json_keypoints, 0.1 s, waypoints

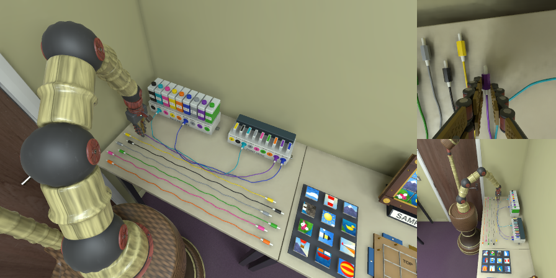R 520 342 862, 1 10 -100, 100 -8 0, 13. Base. Camera 60 -253 1708, 54 25 -80, 44 -90 2
{"arm": {"points": [519.0, 330.2, 981.3, 503.3, 343.1, 861.9, 536.3, 340.4, 861.9]}, "base": [0.0, 0.0, 0.000]}

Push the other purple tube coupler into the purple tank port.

{"arm": {"points": [526.3, 309.0, 1006.8, 519.1, 322.5, 887.4, 538.7, 317.8, 887.3]}, "base": [0.5, 0.0, 0.001]}
